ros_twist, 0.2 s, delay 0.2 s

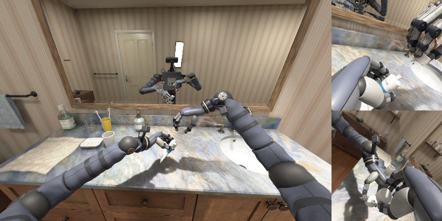R 584 -48 1137, -4 33 -94, 8 94 33, 28, tips 15 24 124, 21 68 125, 4 67 125, -12 62 122, -28 64 109. L 587 -6 1040, 0 -85 -52, -100 5 -8, 28, tips 16 -25 124, 22 -67 125, 4 -68 125, -12 -69 122, -28 -65 110. Camera 143 5 1432, 91 4 -41, 5 -100 0

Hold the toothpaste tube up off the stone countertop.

right_twist: {linear: {x: -0.015, y: 0.054, z: -0.022}, angular: {x: -0.01, y: -0.03, z: 0.05}}
right_gripper: {position: 0.013}
right_thumb: {thumb_x: 0.000, thumb_y: 0.000, thumb_z: 0.000}
right_index: {index_x: 0.000, index_y: 0.000, index_z: 0.000}
right_middle: {middle_x: 0.000, middle_y: 0.000, middle_z: 0.000}
right_ring: {ring_x: 0.000, ring_y: 0.000, ring_z: 0.000}
right_little: {little_x: 0.000, little_y: 0.000, little_z: 0.000}
left_twist: {linear: {x: -0.015, y: 0.033, z: 0.032}, angular: {x: -0.28, y: 0.02, z: -0.03}}
left_gripper: {position: 0.013}
left_thumb: {thumb_x: 0.000, thumb_y: 0.000, thumb_z: 0.000}
left_index: {index_x: 0.000, index_y: 0.000, index_z: 0.000}
left_middle: {middle_x: 0.000, middle_y: 0.000, middle_z: 0.000}
left_ring: {ring_x: 0.000, ring_y: 0.000, ring_z: 0.000}
left_little: {little_x: 0.000, little_y: 0.000, little_z: 0.000}
